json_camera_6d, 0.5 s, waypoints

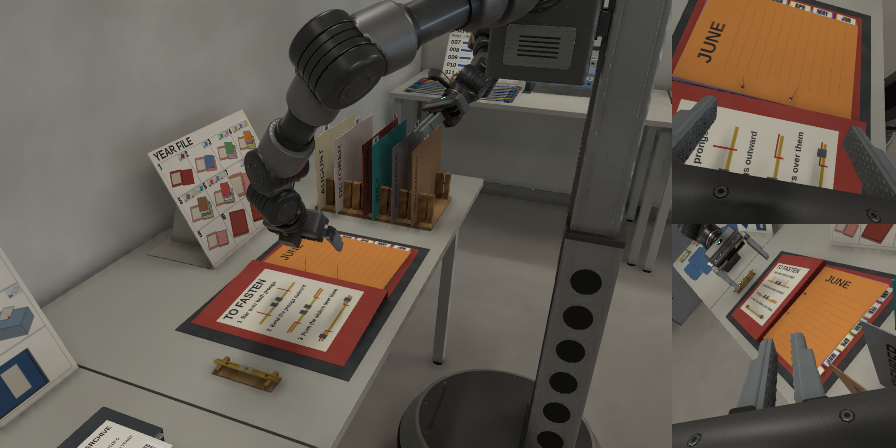R 210 -225 1438, -67 66 -35, -50 -5 86, 14. L -50 31 1198, 27 36 89, 92 18 -35, 110. Base. Camera 690, 1 -90 -43
{"right": {"position": [0.210, -0.225, 1.438], "rotation": [-0.548, -0.753, -0.363, -0.503, -0.049, 0.863], "gripper": 0.014}, "left": {"position": [-0.050, 0.031, 1.198], "rotation": [0.285, -0.915, 0.286, 0.919, 0.176, -0.354], "gripper": 0.110}, "base": [0.000, 0.000, 0.000]}

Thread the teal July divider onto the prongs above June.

{"right": {"position": [0.204, -0.308, 1.616], "rotation": [-0.435, -0.508, -0.743, -0.803, -0.153, 0.575], "gripper": 0.014}, "left": {"position": [-0.050, 0.031, 1.198], "rotation": [0.286, -0.914, 0.286, 0.919, 0.177, -0.353], "gripper": 0.110}, "base": [0.000, 0.000, 0.000]}
